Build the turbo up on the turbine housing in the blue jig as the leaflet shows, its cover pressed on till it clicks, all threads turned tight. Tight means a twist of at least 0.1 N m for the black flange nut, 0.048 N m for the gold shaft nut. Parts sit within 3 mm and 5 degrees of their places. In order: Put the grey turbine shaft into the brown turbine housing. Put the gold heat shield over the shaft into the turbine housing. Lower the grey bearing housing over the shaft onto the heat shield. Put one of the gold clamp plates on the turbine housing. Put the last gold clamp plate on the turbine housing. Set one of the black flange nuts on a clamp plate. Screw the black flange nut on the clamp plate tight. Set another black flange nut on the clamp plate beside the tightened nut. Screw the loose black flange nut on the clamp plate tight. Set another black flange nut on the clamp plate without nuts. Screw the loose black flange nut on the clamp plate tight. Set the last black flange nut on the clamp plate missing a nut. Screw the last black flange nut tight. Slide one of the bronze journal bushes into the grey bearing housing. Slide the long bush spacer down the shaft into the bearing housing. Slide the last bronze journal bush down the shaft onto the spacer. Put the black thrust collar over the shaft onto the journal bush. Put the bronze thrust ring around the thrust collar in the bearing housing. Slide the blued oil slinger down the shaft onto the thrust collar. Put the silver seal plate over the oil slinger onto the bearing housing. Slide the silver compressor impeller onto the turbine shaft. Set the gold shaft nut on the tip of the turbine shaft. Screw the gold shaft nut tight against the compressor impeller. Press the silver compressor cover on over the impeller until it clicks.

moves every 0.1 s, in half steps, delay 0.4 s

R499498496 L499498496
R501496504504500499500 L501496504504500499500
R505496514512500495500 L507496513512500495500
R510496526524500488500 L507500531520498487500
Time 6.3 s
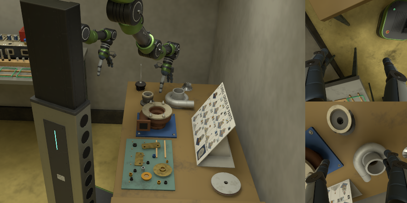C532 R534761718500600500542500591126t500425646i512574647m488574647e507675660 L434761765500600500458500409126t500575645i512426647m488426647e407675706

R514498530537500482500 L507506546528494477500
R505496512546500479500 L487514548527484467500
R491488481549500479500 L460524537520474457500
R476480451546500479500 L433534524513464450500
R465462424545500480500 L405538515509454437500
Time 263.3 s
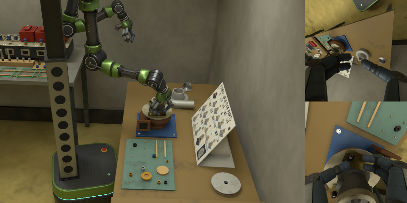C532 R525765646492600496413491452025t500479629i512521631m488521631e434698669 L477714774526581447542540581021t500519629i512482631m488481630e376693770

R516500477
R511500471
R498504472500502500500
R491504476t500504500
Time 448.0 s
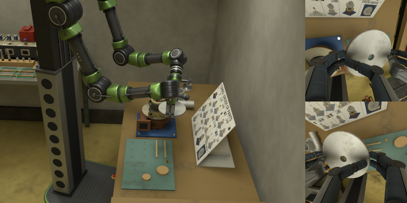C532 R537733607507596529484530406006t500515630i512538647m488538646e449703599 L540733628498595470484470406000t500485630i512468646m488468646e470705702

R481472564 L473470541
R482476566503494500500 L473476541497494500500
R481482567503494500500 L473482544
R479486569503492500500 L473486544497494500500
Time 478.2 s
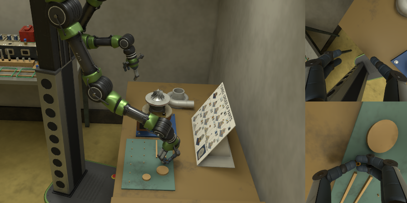C532 R535795579490599495412489454000t500492630i512507631m488507631e450702598 L481743718492590543560539430070t500544646i512457646m488457646e392692733

Ri500498499
hold
hold
R499494501
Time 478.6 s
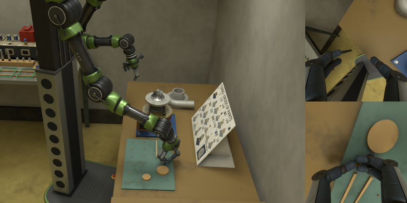C532 R535795579490599495412488454000t500492629i512507630m488507630e450702598 L481743718492590543560539430070t500544646i512457646m488457646e392693733

R499488501
R497476500
R497464500
R499462499
R499466501
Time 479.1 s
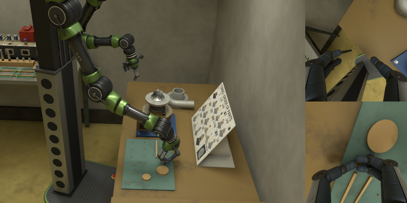C532 R535794579490599495412489454000t500492629i512507630m488507630e450702598 L481743718492590543560539430070t500544646i512457646m488457646e392692733

R499480501
R500488500
hold
hold
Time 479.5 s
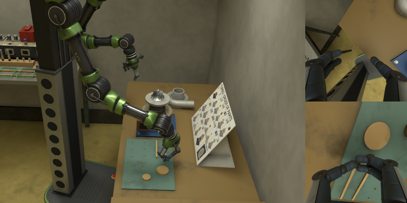C532 R535789579490599495412489454000t500492629i512507630m488507630e448703599 L481743718492590543560539430070t500544646i512457646m488457646e392692733

hold
L497498500
R497488500e500490500 L497488500e500490503
R499472501e500472500 L499472501e500472503
R499454501e500456500 L499454501e500456500
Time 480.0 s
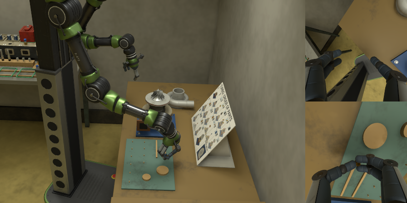C532 R535787579490599495412488454000t500492629i512507630m488507630e447703599 L481743718492590543560539430070t500544646i512457646m488457646e392693733

R499444501e500448500 L499446501e500448500
R497446500e501446499 L497448500e500446500
R497458500e503454500 L499458501e501456501
hold
hold
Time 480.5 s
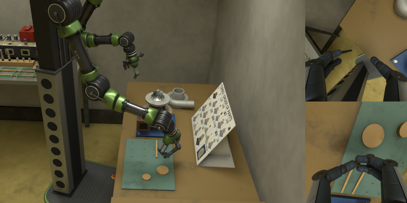C532 R535783579490599495412489454000t500492629i512507630m488507630e447700599 L481739718492590544560539430070t500544646i512457646m488457646e392689733

hold
R499496501
hold
hold
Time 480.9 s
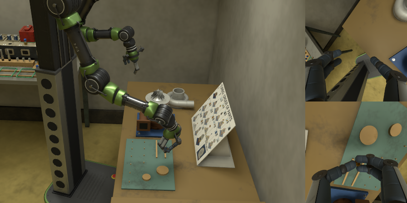C532 R535776579490599495412488454000t500492629i512507630m488507630e447692599 L481731718492590543560539430070t500544646i512457646m488457646e393681733

R495486510500496500500
R492472524500490500500
R488446546500482500500
R485424566500476500500
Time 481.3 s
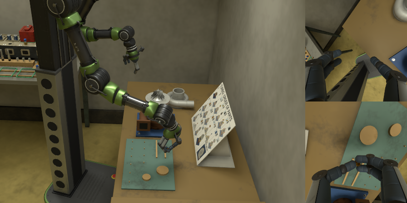C532 R535776579490599495412488454000t500492629i512507630m488507630e447692599 L481731718492590543560539430070t500544646i512457646m488457646e392681732

R482406580500470500500
R477400587500468500500
R478396588501466501500
R478396588500466503500
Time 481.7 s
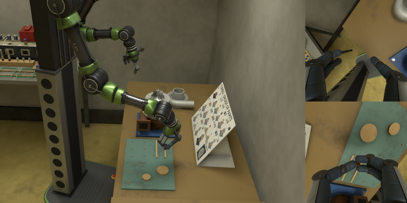C532 R534772583490599494414488450000t500492629i512507630m488507630e444693601 L481731718492590543560539430070t500544646i512457646m488457646e392681732

R478396588500464503500
R478398588501464501500
R477402593501464501500
R477412598501466501500
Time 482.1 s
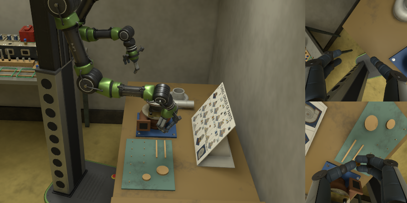C532 R531755597492599492425489435000t500492629i512507630m488507630e438695605 L481731718492590543560539430070t500544646i512457646m488457646e392681732

R473432609500466500500
R473454618500466500500
R470476626501464501500
R468490630501464501500
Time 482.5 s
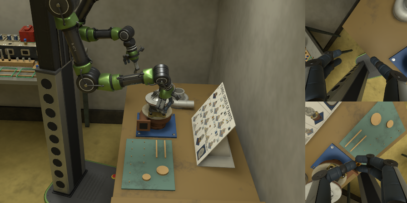C532 R528737612493599490440488421000t500492629i512507630m488507630e436695608 L481731718492590543560539430070t500544646i512457646m488457646e393681732

R468496633501466501500
R470500629500468500500
R473506609501472501500
R479512586501478501500
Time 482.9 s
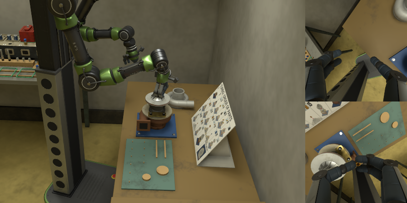C532 R524728632495599488458487410000t500492629i512507630m488507630e437695612 L481731718492590543560539430070t500544646i512457646m488457646e393681732

R485516552503486500500
R492514527
hold
hold
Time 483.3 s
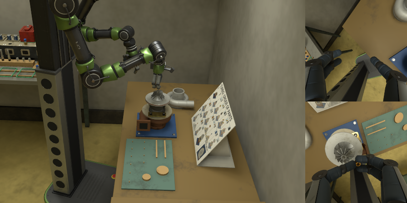C532 R519728654497599487477487404000t500492629i512507630m488507630e438695618 L481731718492590543560539430070t500544646i512457646m488457646e393681732

hold
hold
R499500499
hold
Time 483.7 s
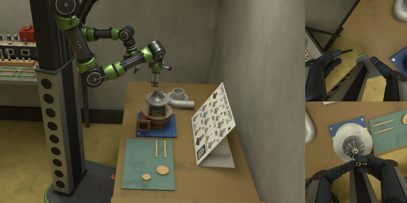C532 R518731661498599488483488402000t500492629i512507630m488507630e438694619 L481731718492590543560539430070t500544646i512457646m488457646e392681732

R499500496
hold
hold
hold
hold
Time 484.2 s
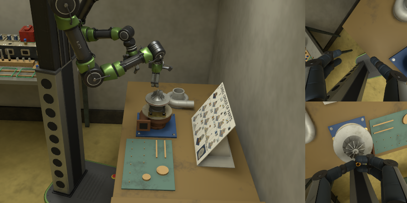C532 R518731661498599488483488402000t500492629i512507630m488507630e438694619 L481731718492590543560539430070t500544646i512457646m488457646e392681732

R503502500
R510506499
R516510499
R517516498500498500500
R514518498
R509518497
